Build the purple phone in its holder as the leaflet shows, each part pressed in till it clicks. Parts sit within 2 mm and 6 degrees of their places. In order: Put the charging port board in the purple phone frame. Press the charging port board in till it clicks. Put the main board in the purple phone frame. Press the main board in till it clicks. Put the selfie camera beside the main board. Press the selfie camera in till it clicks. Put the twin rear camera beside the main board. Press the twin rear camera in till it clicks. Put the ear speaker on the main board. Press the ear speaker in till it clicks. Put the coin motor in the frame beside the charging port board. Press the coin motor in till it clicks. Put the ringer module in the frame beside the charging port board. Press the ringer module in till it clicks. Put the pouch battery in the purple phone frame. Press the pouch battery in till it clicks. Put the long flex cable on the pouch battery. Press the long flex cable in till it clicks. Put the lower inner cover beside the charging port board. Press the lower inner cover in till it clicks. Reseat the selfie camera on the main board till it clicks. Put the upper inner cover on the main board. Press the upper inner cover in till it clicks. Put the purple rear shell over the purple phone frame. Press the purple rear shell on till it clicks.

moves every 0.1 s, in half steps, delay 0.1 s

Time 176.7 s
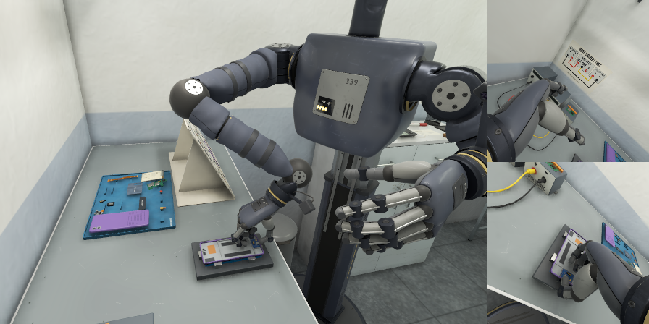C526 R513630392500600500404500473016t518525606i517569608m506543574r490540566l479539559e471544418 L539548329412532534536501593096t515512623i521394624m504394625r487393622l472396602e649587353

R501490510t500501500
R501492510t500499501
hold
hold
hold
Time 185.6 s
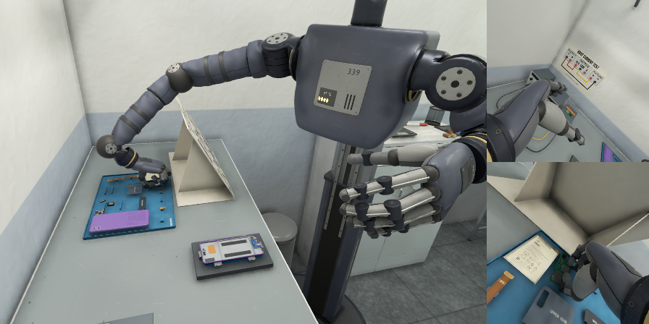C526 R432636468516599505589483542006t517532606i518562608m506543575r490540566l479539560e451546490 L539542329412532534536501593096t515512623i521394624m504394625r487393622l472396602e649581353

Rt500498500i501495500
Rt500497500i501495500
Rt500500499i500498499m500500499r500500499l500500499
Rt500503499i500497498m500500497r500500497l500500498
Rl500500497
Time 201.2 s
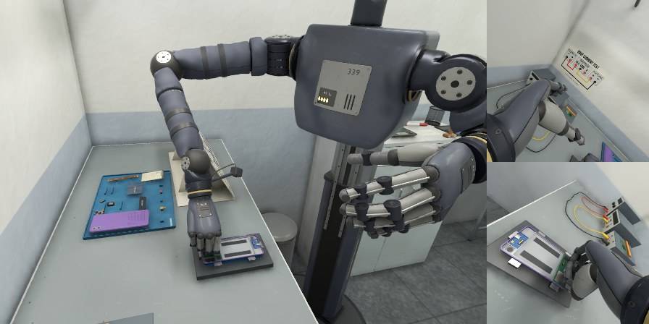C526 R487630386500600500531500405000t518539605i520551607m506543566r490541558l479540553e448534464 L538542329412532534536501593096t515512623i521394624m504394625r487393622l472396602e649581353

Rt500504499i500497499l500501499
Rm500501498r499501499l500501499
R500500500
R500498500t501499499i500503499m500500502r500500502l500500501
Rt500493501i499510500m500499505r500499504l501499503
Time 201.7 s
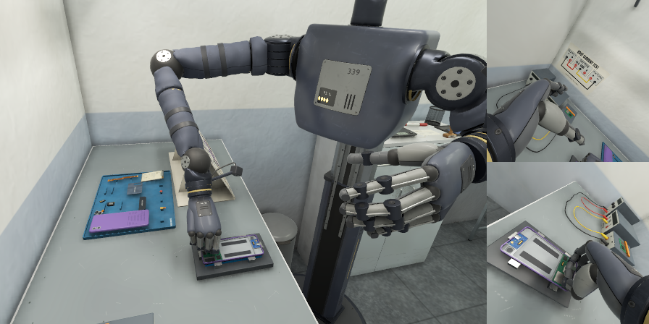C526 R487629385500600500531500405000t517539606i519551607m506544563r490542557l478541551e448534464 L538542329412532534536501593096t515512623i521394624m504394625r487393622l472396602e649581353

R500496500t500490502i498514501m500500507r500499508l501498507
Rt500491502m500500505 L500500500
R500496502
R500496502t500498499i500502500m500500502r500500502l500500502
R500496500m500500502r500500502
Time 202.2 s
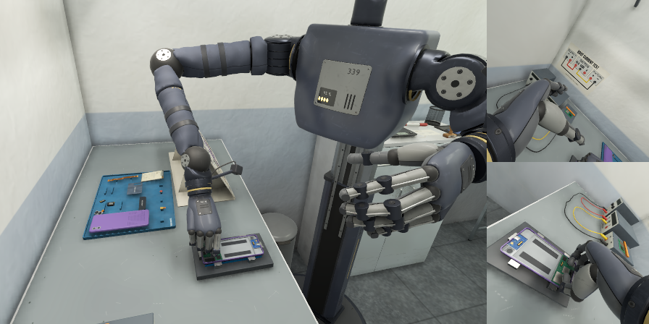C526 R487628386500600500531500405010t518529607i517565608m506544571r490541565l479539558e448533465 L538542329412532534536501593096t515512623i521394624m504394625r487393622l472396602e649581353

Rm500500502l500500501
Rm500500503
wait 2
R500502500t500505500i500495500
R500504500
R500506500i501495500
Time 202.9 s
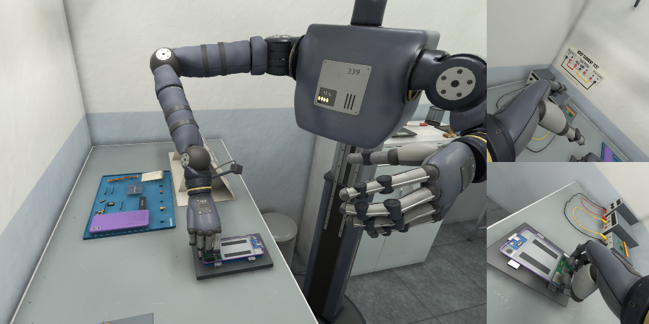C526 R487629386500600500531500405005t518532606i518562608m506543574r490541566l479539559e448533464 L538542329412532534536501593096t515512623i521394624m504394625r487393622l472396602e649581353

R500508500i501494500
R500508500t500501500
R500508500t500501500i500495500
R500508500t500502500i500494499
R500508500t500503500
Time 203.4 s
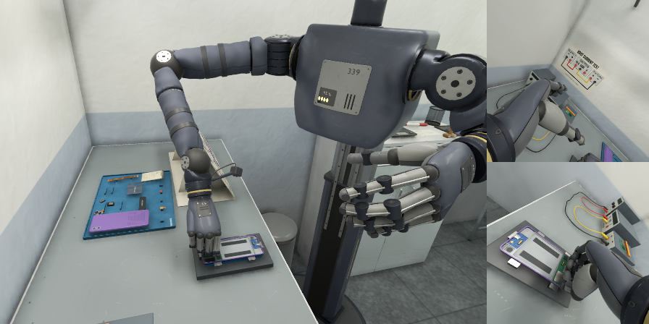C526 R487631385500600500531500405000t518535606i519555608m506543574r490541566l479539559e448535464 L538542329412532534536501593096t515512623i521394624m504394625r487393622l472396602e649581353

R500510500t500503500
R500514502t500503500i500498500
R500520504t500503501
R500524504t500503501
R498530504
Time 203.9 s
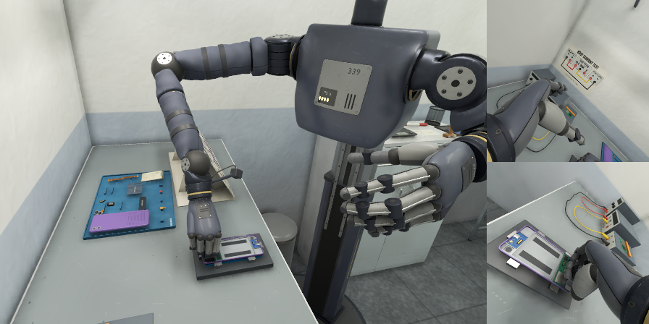C526 R487631385500600499531499405000t518539605i519551606m506543574r490541566l479539559e448536464 L539542330412532534536501593096t515512623i521394624m504394625r487393622l472396602e649581353

R497534506t500502501
R498538506
R498540506i499503503
hold
R498540506t500498502i499502503
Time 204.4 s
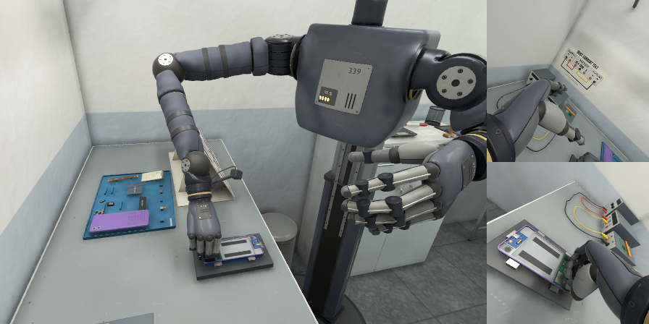C526 R487632385500600498531498405000t518540603i520552604m506543574r490541566l479539559e448536464 L539542330412532534536501593096t515512623i521394624m504394625r487393622l472396602e649581353

Rt501500501i500500502m500500498r500500498l500500499
Rt501501501i500499502m500500497r500500497l501500497
R499536508m500500497
R499530508m500500497r500500497
R499522508m500500497r500500497l501500498
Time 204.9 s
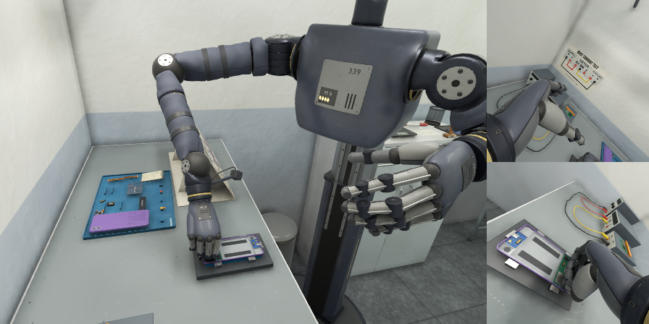C526 R487632384500600498531498405000t518538602i520551603m506544571r490540563l479539557e448536464 L539542330412532534536501593096t515512623i521394624m504394625r487393622l472396602e649581353

R499510508
R499498508t500502502m500500497r500500497l500500498
R499492506m500500497l500500498
R500488504t500502500i500498500m500500497r500501497l500500498
Rt500503499i500497499m500500497r500501497l500501498
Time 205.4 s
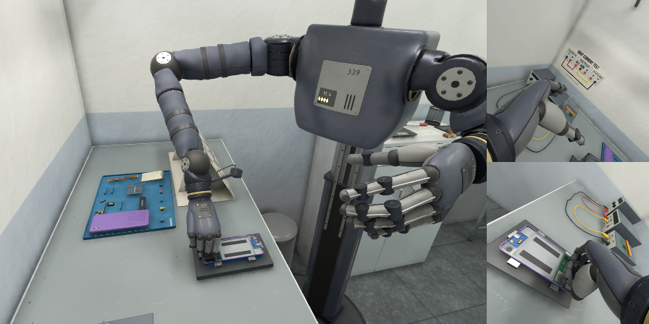C526 R487630385500600500531500405000t518539605i520551606m506544566r490540559l479540553e448534464 L538542329412532534536501593096t515512623i521394624m504394625r487393622l472396602e649581353

R500496500m500500497l500501498
Rm500501498r500501498
Rt501503499m500501498l500501499
L500500500
Rt500501499i500500499m500500501r500500501l500500501
R498498500t500496501i499506501m500500502r500499502l501498502
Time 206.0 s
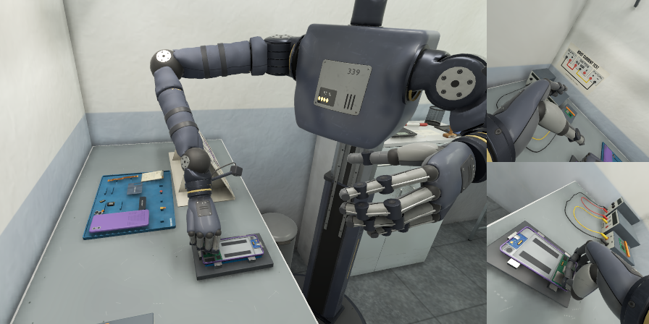C526 R487630385500600500531500405000t518540605i519551607m506545563r490542557l478541551e448534464 L538542329412532534536501593096t515512623i521394624m504394625r487393622l472396602e649581353

R496498498t500491501i498512501m500498507r500499506l500499505
R496498496500502500500t500490502i498513501m500499506l500499507
R496498496t500492502
R494498497500502500500t500496500m500500506r500500502
Rm500500505r500500502
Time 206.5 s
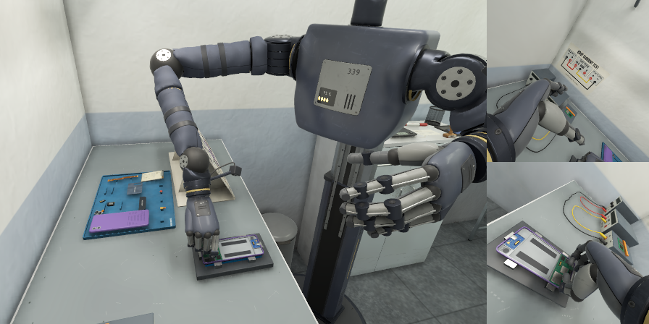C526 R486629385500600500530500405010t518529607i517565608m507543571r490541563l478539559e448533464 L538542329412532534536501593096t515512623i521394624m504394625r487393622l472396602e649581353

R496500498t500500499
Rr500500502
hold
hold
R502506500r500500501
R502512500502502500500
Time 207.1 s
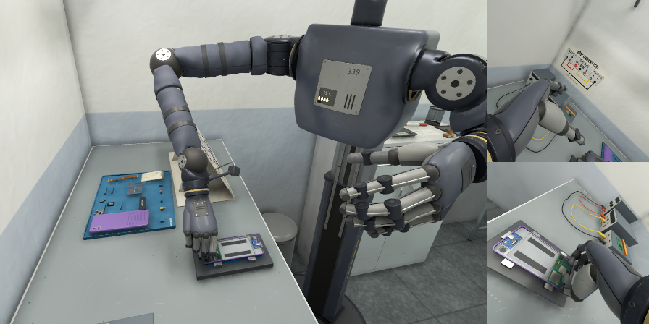C526 R485629384500600500530500404010t518529606i517565608m507543574r490541565l478539559e448533464 L539542329412532534536501593096t515512623i521394624m504394625r487393622l472396602e649581353

R500514500
R500512500500500500500
hold
hold
hold
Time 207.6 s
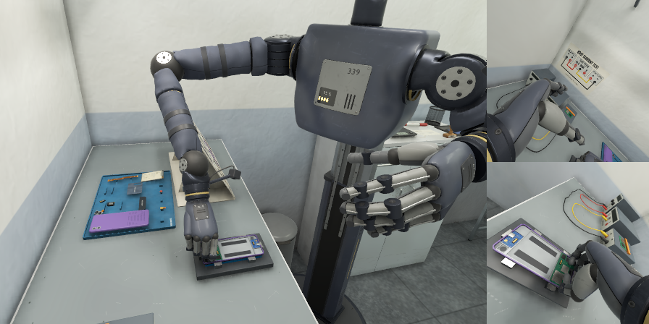C526 R486631384500600500529500404010t517529606i517565607m507543574r490540566l478539559e448535463 L539542329412532534536501593096t515512623i521394624m504394625r487393622l472396602e649581353

Rt500504501i500496501
hold
Ri501495500
Rt500503500i501495500
Rt500498500i500495500
Ri500495500
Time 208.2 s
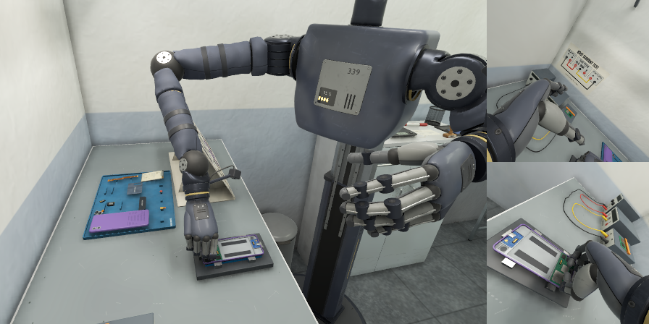C526 R486631384500600500529500404004t517532606i518559608m507543574r490540566l478540559e448534463 L539542329412532534536501593096t515512623i521394624m504394625r487393622l472396602e649581353

Rt501500500i500499499
Rt501503499i501498498m500500498r500500498l501500499
Ri501498498m500500497r500500497l501500497
Rt501503499i501496498
Rt500502499m500500497r500500497
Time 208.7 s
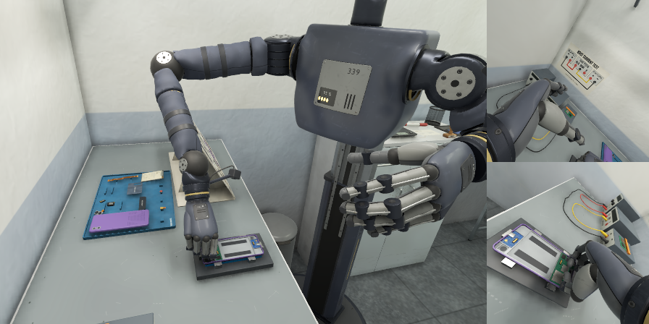C526 R486631384500600500529500404004t518533606i519559608m507543572r490540563l479540557e448535463 L538542329412532534536501593096t515512623i521394624m504394625r487393622l472396602e649581353

R500502500m500500497r500500497l500500498
R500500500
R500496500m500500497r500500497l500501498
R500494500
R500492500m500500497r499501498l500501498
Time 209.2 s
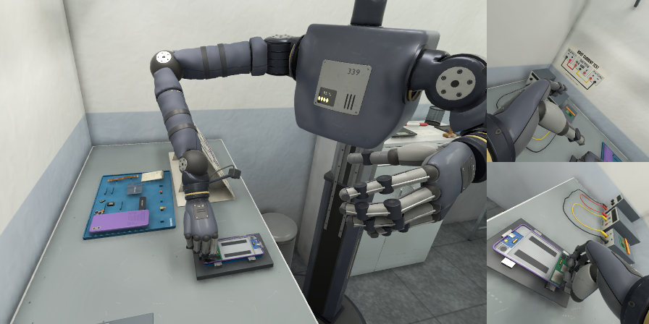C526 R486630384500600500529500404004t518533606i519559608m507543568r491540560l479540554e448534463 L538542329412532534536501593096t515512623i521394624m504394625r487393622l472396602e649581353

R500490500
hold
Rm500501498r500501499l500500499
hold
hold
R500504500500502498500
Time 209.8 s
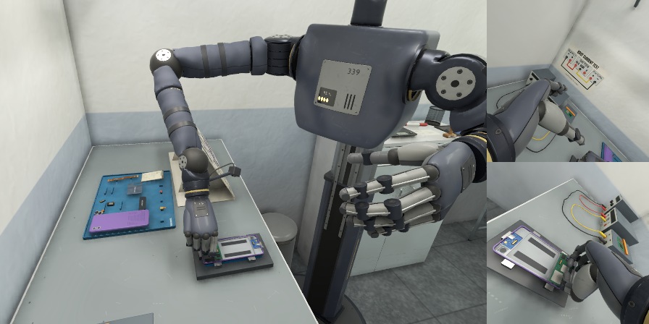C526 R486629384500600500529500404004t518533606i519559608m507544564r490542558l478541552e448533463 L538542329412532534536501593096t515512623i521394624m504394625r487393622l472396602e649581353

R500510500
R500510500
R500508500
hold
R500502500502500500500
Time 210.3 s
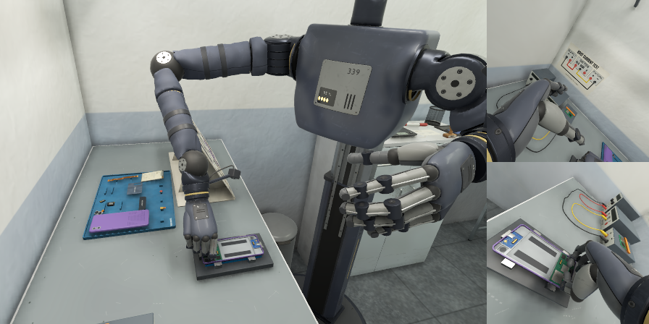C526 R486631384501600500528500404004t518533606i519559608m507544564r490542558l478541552e448535463 L539542329412532534536501593096t515512623i521394624m504394625r487393622l472396602e649581353

hold
hold
R500500500
hold
hold
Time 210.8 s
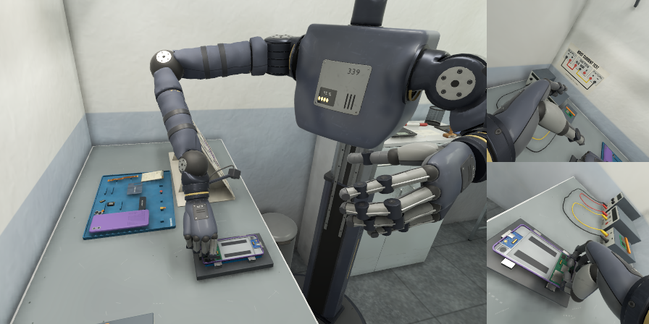C526 R486631384501600501528501404004t518533606i518559608m507544564r490542558l478541552e448534463 L539542329412532534536501593096t515512623i521394624m504394625r487393622l472396602e649581353

hold
Ri500496498
Rt500501499i500498499
Rt500499500i500501500
Rt500498500i500502500
Rt500496501i500504500
Rt500496500
hold
Rt500498500
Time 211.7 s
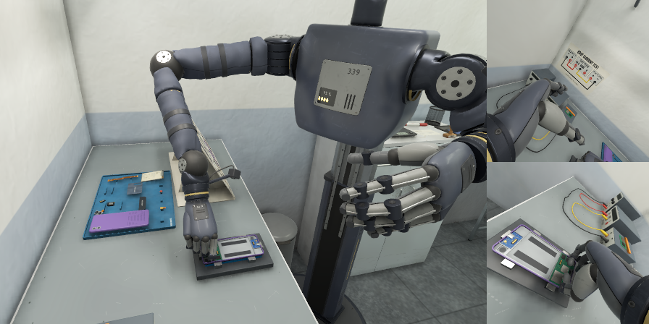C526 R486631384501600501528501404010t518529606i518563608m507544564r490542558l478541552e448534463 L539542329412532534536501593096t515512623i521394624m504394625r487393622l472396602e649581353

Rt500501500
R500498500
R500494500
R500490500i500501500m500499503r500500502l500500502
R500488500i499501500m500500506l501498503
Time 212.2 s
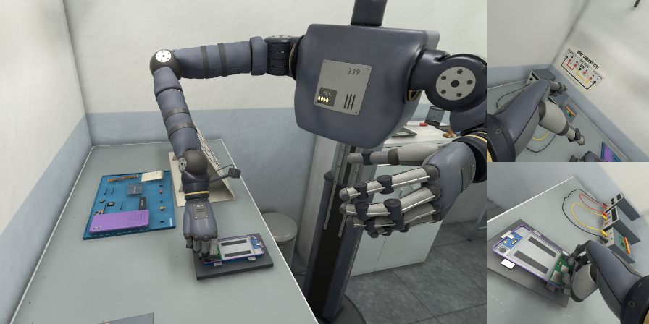C526 R486630384501600501528501404009t518530606i518564608m507544565r490542558l478541553e448533463 L539542329412532534536501593096t515512623i521394624m504394625r487393622l472396602e649581353

R500492502m500499507r500497504l501498505
Rm500500506r500497504
Rm500500504l500500504
Rr500500502l500500502
Rt500502500i500497500m500500502r500501503l500500502
R502500500t500505500i501495500
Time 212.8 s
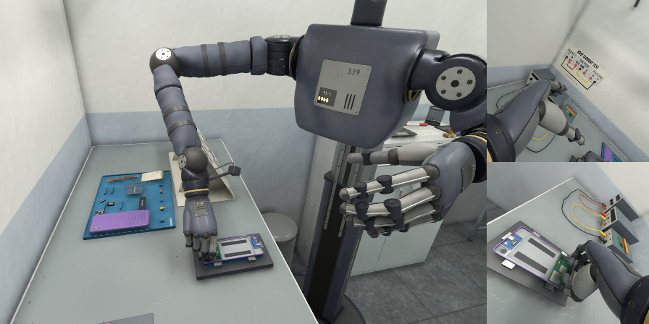C526 R486629385501600501528501404009t518530606i518564608m507544573r490539564l478539559e448532463 L538542329412532534536501593096t515512623i521394624m504394625r487393622l472396602e649581353

R504502502i501495500r500501502
R506504504498500502500i501495500
R506506504i501495500
R506506504t500501500i500495500
R504504504t500502500i500495499
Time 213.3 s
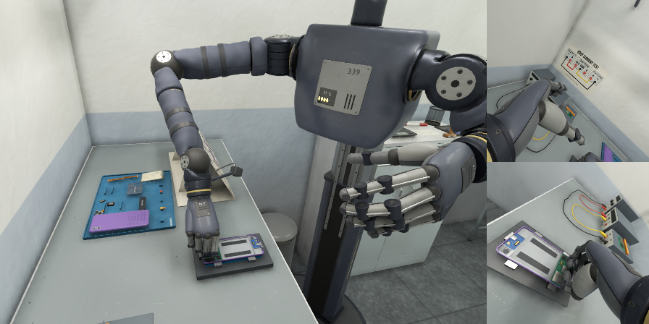C526 R487630385500600500528500404000t518535606i519557608m507543574r490540566l478539560e448535465 L538542329412532534536501593096t515512623i521394624m504394625r487393622l472396602e649581353

R502504502t500503500i500495499
R500506500t500503500
R500508500t500503500
R500512500t500504500
R500516502
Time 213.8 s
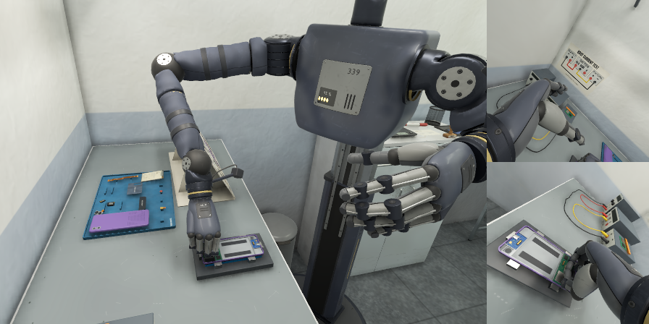C526 R487631385500600500528500404000t518538606i519551607m507543574r490540566l478539560e448536465 L539542329412532534536501593096t515512623i521394624m504394625r487393622l472396602e649581353

R500520502500500500500
R500526502t500503501
R500530504
R500534504
R500536504t500498501i499502502
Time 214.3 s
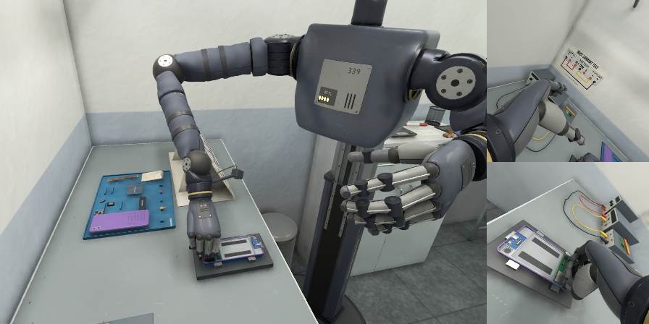C526 R487631385500600498528498404000t517540605i520551605m507543574r490540566l478539560e448537466 L539542330412532534536501593096t515512623i521394624m504394625r487393622l472396602e649581353

R500536504t500501500i500500501m500500498r500500499l501500499
Rt500502500i500498501m500500497r500500497l501500497
Rm500500497
Rm500500497r500500497
Rm500500497r500500497l501500497
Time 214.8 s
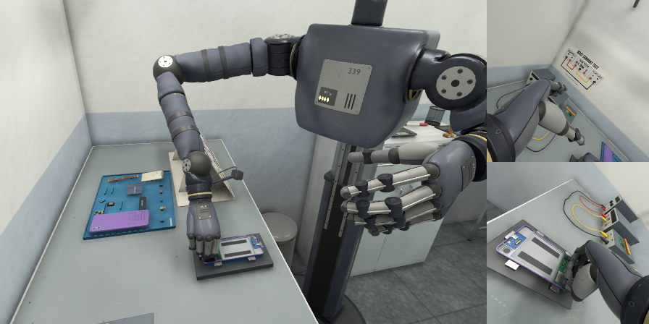C526 R487632385501600498528498404000t518538603i520550604m507544571r490540563l479539557e448538465 L539542330412532534536501593096t515512623i521394624m504394625r487393622l472396602e649581353

R499534506
R499536506m500500497r500500497
R499538506m500500497r500500497l500500498
R499540506
Rm500500497r500501498l500501498
R499542508
hold
